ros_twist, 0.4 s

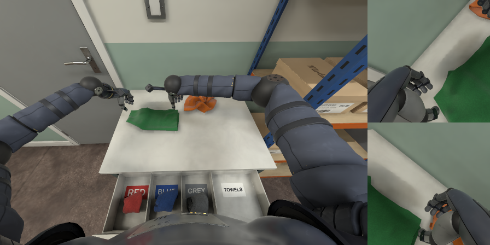R 627 4 883, 0 0 -100, 100 -7 0, 36, tips 15 21 124, 21 73 125, 4 72 125, -13 73 122, -28 74 109. L 640 255 880, 0 0 -100, -94 33 0, 37, tips 15 -21 124, 21 -73 126, 4 -72 125, -12 -73 121, -27 -75 109. Base. Head -5 52. Camera 125 -6 1355, 61 -5 -79, -9 -100 0

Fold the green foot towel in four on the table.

right_twist: {linear: {x: 0.004, y: 0.013, z: -0.011}, angular: {x: 0.00, y: 0.00, z: -0.04}}
right_gripper: {position: 0.036}
right_thumb: {thumb_x: 0.000, thumb_y: 0.000, thumb_z: 0.000}
right_index: {index_x: 0.000, index_y: 0.000, index_z: 0.000}
right_middle: {middle_x: 0.000, middle_y: 0.000, middle_z: 0.000}
right_ring: {ring_x: 0.000, ring_y: 0.000, ring_z: 0.000}
right_little: {little_x: 0.000, little_y: 0.000, little_z: 0.000}
left_twist: {linear: {x: 0.013, y: -0.003, z: -0.006}, angular: {x: -0.01, y: 0.00, z: 0.39}}
left_gripper: {position: 0.037}
left_thumb: {thumb_x: 0.000, thumb_y: 0.000, thumb_z: 0.000}
left_index: {index_x: 0.000, index_y: 0.000, index_z: 0.000}
left_middle: {middle_x: 0.000, middle_y: 0.000, middle_z: 0.000}
left_ring: {ring_x: 0.000, ring_y: 0.000, ring_z: 0.000}
left_little: {little_x: 0.000, little_y: 0.000, little_z: 0.000}
cmd_vel: {linear: {x: 0.000, y: 0.000}, angular: {z: 0.000}}
head: {pan: 0.00, tilt: 0.00}
